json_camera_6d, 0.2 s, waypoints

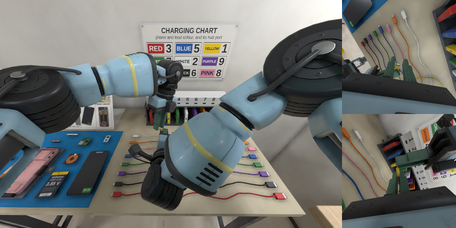R -23 73 438, -2 -41 91, 20 -90 -39, 7. L -48 47 455, -20 90 38, 61 -19 77, 21. Base. Head 0 37. Camera 426, 0 -80 -61
{"right": {"position": [-0.023, 0.073, 0.438], "rotation": [-0.980, -0.174, -0.101, 0.200, -0.897, -0.394], "gripper": 0.007}, "left": {"position": [-0.048, 0.047, 0.455], "rotation": [-0.764, -0.390, 0.514, 0.611, -0.185, 0.769], "gripper": 0.021}, "base": [0.000, 0.000, 0.000], "head": [0.000, 0.650]}

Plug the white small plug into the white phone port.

{"right": {"position": [-0.023, 0.073, 0.438], "rotation": [-0.980, -0.174, -0.101, 0.200, -0.897, -0.394], "gripper": 0.000}, "left": {"position": [-0.058, 0.038, 0.461], "rotation": [-0.765, -0.389, 0.514, 0.611, -0.185, 0.770], "gripper": 0.021}, "base": [0.000, 0.000, 0.000], "head": [0.000, 0.650]}
